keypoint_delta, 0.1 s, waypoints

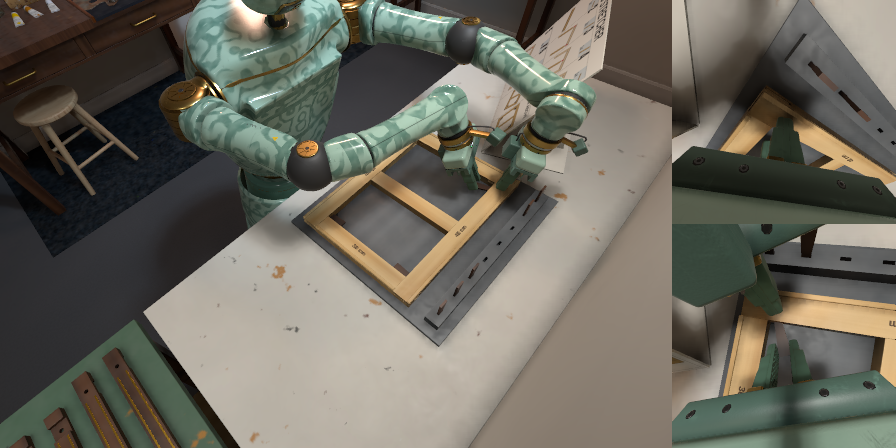R 267 659 557, 43 89 -17, -39 1 -92, 17. L 324 648 534, -23 97 -1, -33 -9 -94, 0. Base. Camera 688, -6 82 57, 100 7 0

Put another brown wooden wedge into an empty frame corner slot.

R500500498495500486507500516 L501500500497500495500501504 B500500500
